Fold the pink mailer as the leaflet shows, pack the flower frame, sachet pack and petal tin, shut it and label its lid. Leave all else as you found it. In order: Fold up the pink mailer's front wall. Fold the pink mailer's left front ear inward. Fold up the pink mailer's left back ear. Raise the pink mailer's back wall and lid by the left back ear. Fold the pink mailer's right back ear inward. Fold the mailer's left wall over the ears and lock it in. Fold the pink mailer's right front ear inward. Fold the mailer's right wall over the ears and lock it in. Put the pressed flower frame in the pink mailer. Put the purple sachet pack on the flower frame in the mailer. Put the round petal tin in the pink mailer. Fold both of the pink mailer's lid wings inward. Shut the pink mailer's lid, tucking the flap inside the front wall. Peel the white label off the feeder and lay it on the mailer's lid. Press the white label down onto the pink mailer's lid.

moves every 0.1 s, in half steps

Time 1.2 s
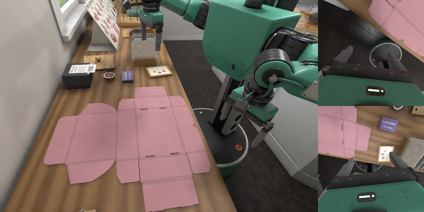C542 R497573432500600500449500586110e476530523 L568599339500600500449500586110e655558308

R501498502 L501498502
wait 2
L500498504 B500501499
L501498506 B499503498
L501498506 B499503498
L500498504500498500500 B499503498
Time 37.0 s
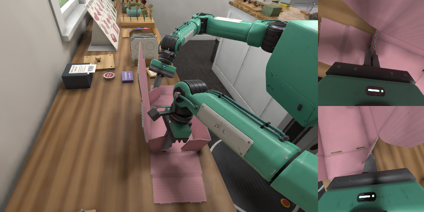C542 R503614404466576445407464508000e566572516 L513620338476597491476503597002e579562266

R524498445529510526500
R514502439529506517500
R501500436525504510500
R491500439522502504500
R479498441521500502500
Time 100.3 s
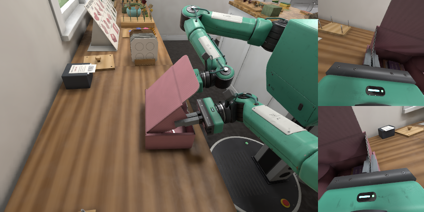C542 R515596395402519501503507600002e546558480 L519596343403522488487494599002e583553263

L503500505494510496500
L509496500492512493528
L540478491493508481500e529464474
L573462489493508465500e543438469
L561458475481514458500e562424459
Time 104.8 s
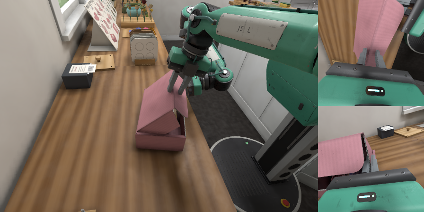C542 R514598395402520504504502600003e545558478 L518581363471596498595529504026e580518285

L492520502499498516500
hold
L498514501
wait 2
R506492495 L496514497501506488511
R504494494 L494514496501510475500
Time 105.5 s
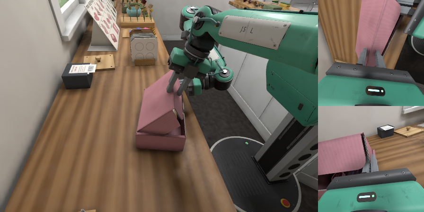C542 R514598395402521503504502600003e545558478 L518582363470595498595530503030e581518284

R500496496 L492512493501512470500
R499498498 L492506493500510473508
R499498498 L495508494501506484500
R502498499 L497510499501502497493
L497510499499500512500
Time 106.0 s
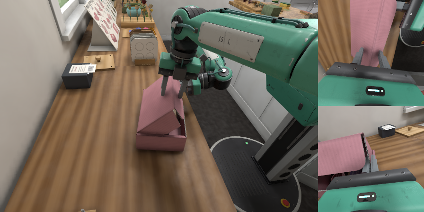C542 R513598395402521502503502600002e545558479 L516584362489599501599511496041e577523286

L496506500500500522491e509490491
L491508500500500527500
L491510500501500529490
L489510501501500529500
L489510501500500527500
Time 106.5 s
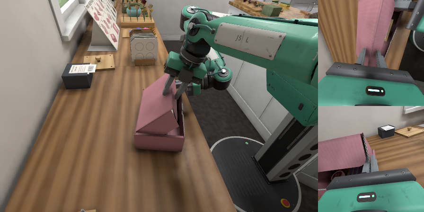C542 R513598395402521503503502600003e545558479 L515584362467594501594534496031e581520282

L491508500500500518500
hold
L493510499499500503496
hold
L494510501
hold
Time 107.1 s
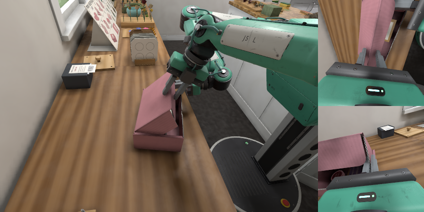C542 R513598395402521503504502600003e545558479 L515584362460592502592540495030e582519281

R505498497493494499516
R503500501 L497506499500500500500
R506500504 L504502503501500497500
R540490508
R577480514499498498500e500494500
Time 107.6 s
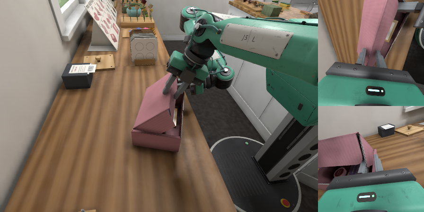C542 R518598396402521501502504600020e546559481 L516584363461592502592539494030e582519281

R570476527510498488500
R543478541520498478514 L495510489499496503500
R526478547526498476500 L499526489498496514500
R521478545527496475500 L512540492498496526500e510498488
R513482534529490483500 L520542492500496531500e511498487
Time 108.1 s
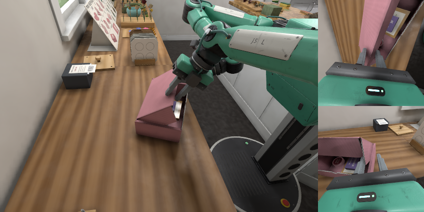C542 R527593406408539505498483598036e549551487 L517587363449586503586551494028e583518279

R505486527531486491500 L520544492500498531500
R500490522534482492500e521464532 L518548491500498531500
R498492521534482492500e522460529 L516550492500498531500
R498492523534484492500 L514552493499498530500
R498492523534484492500 L512548494499498525500
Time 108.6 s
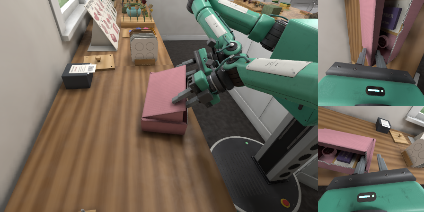C542 R526591411411545503480455587036e554541495 L522595362424565505565576496029e583522276

R499490525535484493500 L507538492497498513500
R498488526535484493500
R498490526537484492500e522470525 L501516493
R499490525537484492500e522468520
R499490525535484493500e523468518
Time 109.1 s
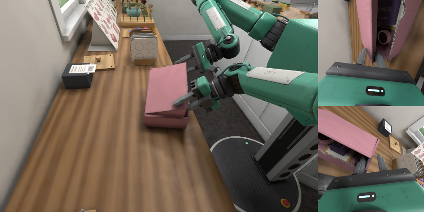C542 R525590415413550503464433565037e560534500 L523598363421562506562579496028e581526277

R499492528534486492500
R499494525524492494500
R502496521513498498507
hold
hold
L493510474491494500500
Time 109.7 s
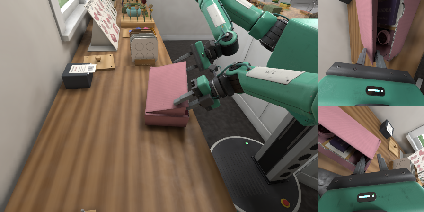C542 R525589416415552502458428555038e562531502 L523598365422562509562578498028e581526277

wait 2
R501498515 L495508478
R498500510504502500500 L495506478
R498504505501502502500
R496508500496502502500 L494504476
R495514494494502501500 L490504471
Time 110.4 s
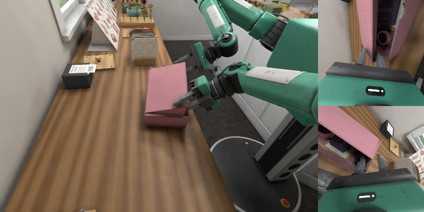C542 R525591415414552501458429557036e561532502 L523598364422562507562578497028e581526276

R492520488491504500500 L487504466
R490524485489502501500 L485504463
R488528481489502501500 L486504460
R489530479488502499500 L486504460e513498482
R491530478487502500500 L484504461e512498485
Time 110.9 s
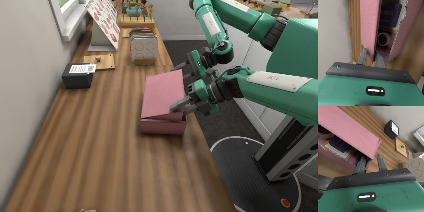C542 R522597410414551496459437566036e557539499 L519598357422562506562578497026e584526272

R492528480487502502500 L486504464e511500486
R490526480489500501500 L488504468
R494522483493500499500 L491504473
R495518487494502501510e490510485 L493504479
R497510490496502502500e492506488 L497500490
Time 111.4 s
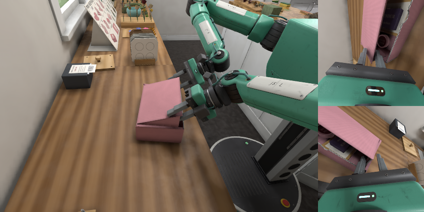C542 R519604404414550491460445573036e554545495 L517599351422563505563578496026e586526268

R501504493498500501500e495504496 L500496500
R512500494500498500491
R528490493 L502496504
R551474494
R565462496
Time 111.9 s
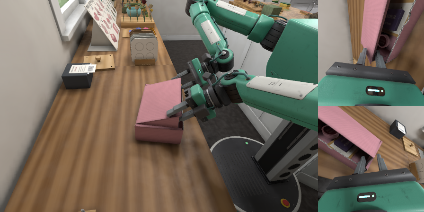C542 R525601402414550490460445573036e553544493 L516599351422563504562578496027e586526269

R546474497e496482484
R517490498
hold
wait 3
R500498500
hold
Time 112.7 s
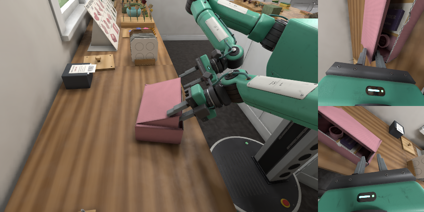C542 R530598402414550490460445573036e552541491 L517598351422562504562578496027e586526269

R502498499
hold
hold
R520490499500500500485 L498494501499500494500
R536480495499502498465 L496488500498500487500
R533478476488504490500 L496480500500500482500
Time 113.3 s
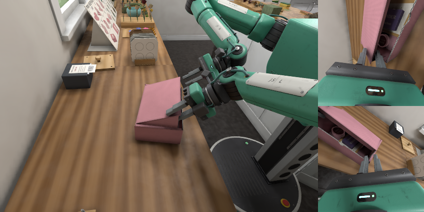C542 R533596401414550490460445574017e552540489 L516598351424565504565576496027e587524270

R517482460477506482500 L494478501500500478500
R504490460472506481500e497510495 L491474500499500476500
R497492468471508479500 L488474499498498474500
R494494471471508479500 L487472500498498474500
R494494471471508479500 L486474503498500474500
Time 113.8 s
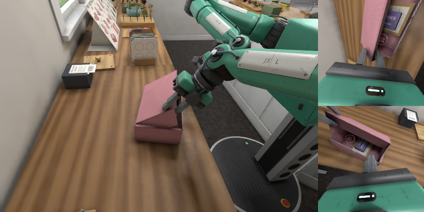C542 R535593391423562482458473587000e551543489 L513591351442582502582558495027e588517273

R493496470471506479500 L485476501498500474500
R493496470471506479500 L485476501498498474500
R489498470471508479500e501522511 L483478502498498474500e481500528
R487500466469508480500e499524507 L483480502499500476500e480502531
R483500464469506480500 L485482501500500478500
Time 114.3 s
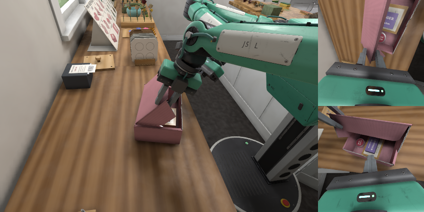C542 R532593383435569469463507593000e551549491 L508585352465594500593535494027e584516280

R480502461471506479500 L487486502499500480500
R479504459470508477500 L492490502499500489500
R479504459471508479500
R482502460471506479500
R483502462472506481500
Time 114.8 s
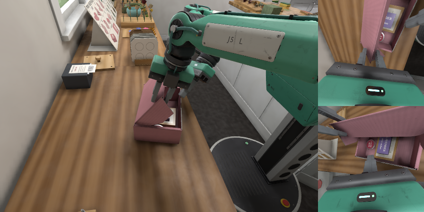C542 R526594372447571453474539588000e550559490 L506583352474596500596526493027e582517283

R488500477483504489500
hold
R502498499498500501500
hold
R503498501
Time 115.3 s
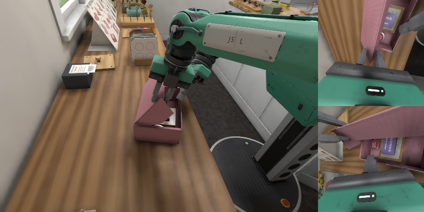C542 R524594369450570449478547585000e549562490 L506583352474596500596526493027e582517283

hold
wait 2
R478526484e493510486
R459552469e488526468
R457558464e487534466
R463550463e487528462
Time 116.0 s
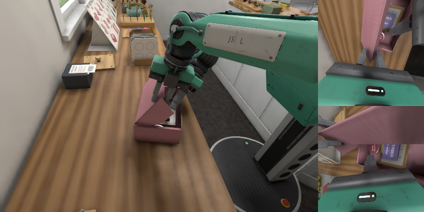C542 R518602365450570449478547585000e547566485 L506583352473596500596526493027e582517283

R467546463
R469542466
R475532473
R483522480
R486516482
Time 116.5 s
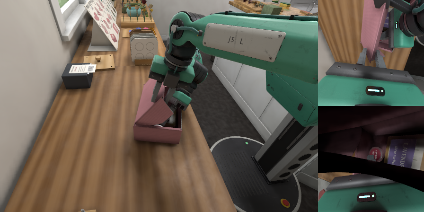C542 R509613356450570449478547585000e545572476 L506583352473596500596526493027e582517283

R487514484
R493508490
hold
L503500501500500500497
L503500501500500500509
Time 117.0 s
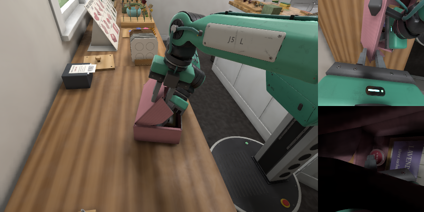C542 R507616353450570449478547585000e544573474 L506583352473596500596527493024e582517283

hold
hold
hold
hold
R504504500
R505510502
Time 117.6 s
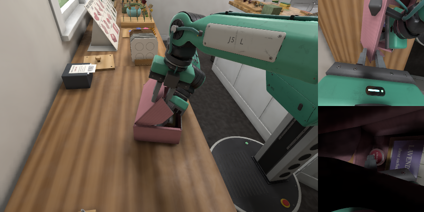C542 R507616353450570449478547585000e544574474 L506583352473596500596527493026e582517283

R507514501501498497500
R505512502
R505506506
R505506513
R504506516
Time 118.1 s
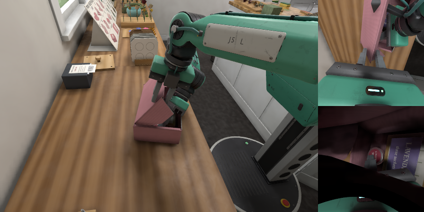C542 R508618355451570448477547585000e545575476 L506583352473596500596526493026e582518283

R502506517
R502506517
R502506517
hold
R501506506
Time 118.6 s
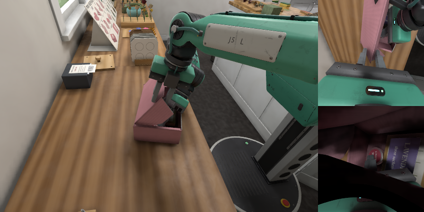C542 R508618358451570448477547585000e546575479 L506583352473596500596527493026e582518283

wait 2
R504496503
R509482504
R523458519e503472519
R541440540e509458540
R549428551 L503498501
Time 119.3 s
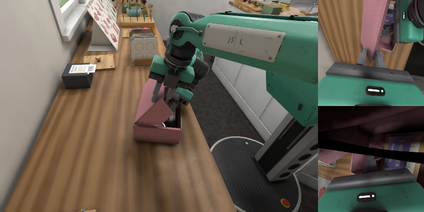C542 R513610362451570448477547585000e547570484 L506583352473596500596526493026e582518283

R552426554502500499500
R554430558505500502500
R558438560512500505500 L503498501501500502500
R560452564521500510500e517450529 L507504501500500509500
R559466566530500514500e515444520 L513510500502498517500
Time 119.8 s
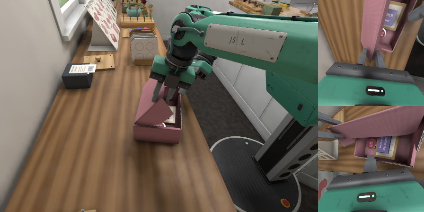C542 R528593378448572455476539589000e552558496 L507583352471596500595529493026e583517282

R554474566535500516500e511448512 L519518497502498526500
R545480562535498516500e511452508 L522522495502500530500
R529488557535494516500 L525526496501500533500
R516494553535490516500 L523530497502500535500
R509496549534490514500 L521532498502500535500
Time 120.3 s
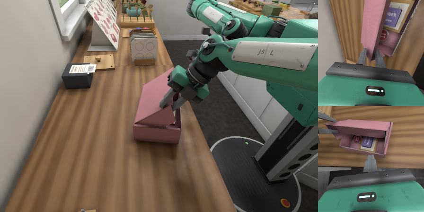C542 R538589395438574475468505595000e556546500 L512590352444583502583556495026e588515275

R507496548534490514500 L521534498502500535500
R507494548535490516500 L520534499504500534500e494524488
R507496548535490516535 L515530499503500532500
R506496546534490514500 L511528499501500529500
R502496548533488512500e516482514 L509526500501500524504
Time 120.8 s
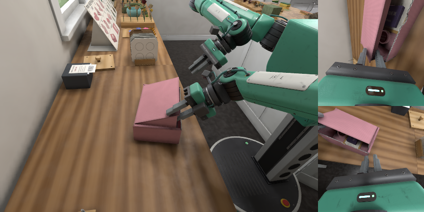C542 R540588408429570493461470587025e559540503 L516598352421562504562579496026e587522271

R489496548533486512500e522484525 L507516501502502508500
R476498550533486512500e524492533 L504504500501504488500
R472500550532484510500 L503496501499502480500
R469498550532484510500 L503496501498502479503
R469498550532484510500 L504498500497502472500
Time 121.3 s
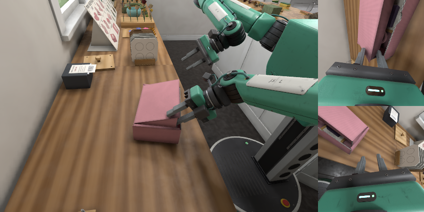C542 R533588422423563503454441567035e566539512 L517600352426567505567574495035e587521271

R472498546531486511500 L507500496498500465506e507466519
R482498527519492506500 L510500497497500463500
R495498507 L511500499498500465508
L513500498498500465500
L514500497498500470500
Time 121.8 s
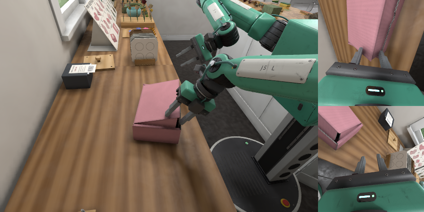C542 R529588429420559507453430554035e570539516 L519600352449586504586551493050e588515275

L511502499499500480500
hold
hold
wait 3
R504498498
hold
